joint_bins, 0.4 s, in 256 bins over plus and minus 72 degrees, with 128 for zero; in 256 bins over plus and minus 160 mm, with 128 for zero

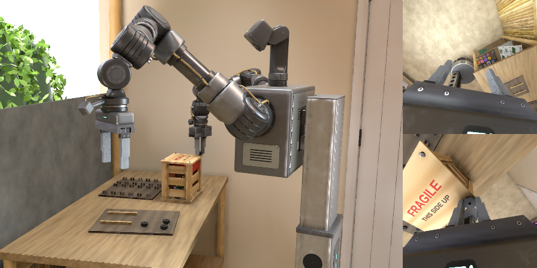R joints 112 50 -122 93 -75 13 150, 528 -435 207, 0 0 -100, -33 -94 0, 26. L joints 133 12 86 112 65 36 19, 279 611 383, -1 0 -100, 89 -46 0, 80. Torso joints 777. Base. Camera -362 1524 618, 41 -90 -15, -91 -41 2

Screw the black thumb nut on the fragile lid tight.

131 127 123 129 131 130 92 88 128 128 128 128 128 128 128 185 128 128 128 128
